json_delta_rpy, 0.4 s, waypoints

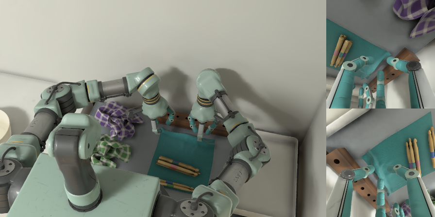R 556 -178 75, -13 0 -99, -50 86 6, 34, tips 0 -25 146, 22 13 146, -21 12 147. L 559 -27 75, 7 -19 -98, 49 86 -13, 34, tips 0 25 147, 22 -13 147, -22 -13 147. Camera -302 -239 1205, 63 15 -76, 24 -97 0

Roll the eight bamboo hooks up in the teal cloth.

{"right": {"position": {"x": -155.7, "y": -19.6, "z": -9.6}, "rotation": {"roll": -0.2, "pitch": -2.8, "yaw": -1.3}, "thumb": {"thumb_x": 0.0, "thumb_y": -0.5, "thumb_z": 0.0}, "index": {"index_x": 0.6, "index_y": 0.0, "index_z": 0.0}, "middle": {"middle_x": -1.0, "middle_y": 1.0, "middle_z": 0.0}}, "left": {"position": {"x": -153.3, "y": -13.6, "z": -10.3}, "rotation": {"roll": 5.2, "pitch": 5.9, "yaw": -1.6}, "thumb": {"thumb_x": 0.0, "thumb_y": 0.5, "thumb_z": 0.0}, "index": {"index_x": 0.6, "index_y": 0.0, "index_z": 0.0}, "middle": {"middle_x": -0.6, "middle_y": 0.0, "middle_z": 0.0}}}
